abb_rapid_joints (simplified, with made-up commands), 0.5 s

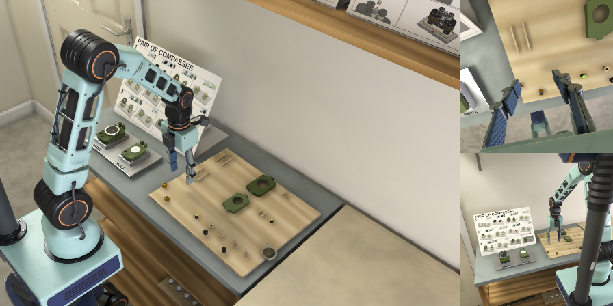R joints 4 16 12 122 -5 42 10, 420 44 96, 0 0 -100, 2 -100 0, 67. Torso joints 352. Base. Camera -271 -859 1147, 53 54 -65, 72 -69 2
MoveAbsJ [4.2,16.3,12.0,122.1,-5.0,41.8,9.9], v10, fine, tool0;
g_MoveTo 66.6;
Set_torso [352.4];
Set_base [0.0,0.0,0.0];

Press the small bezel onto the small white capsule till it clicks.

MoveAbsJ [17.7,17.4,7.3,120.1,-3.7,42.4,-9.1], v300, fine, tool0;
Set_base [-0.1,-0.1,0.0];
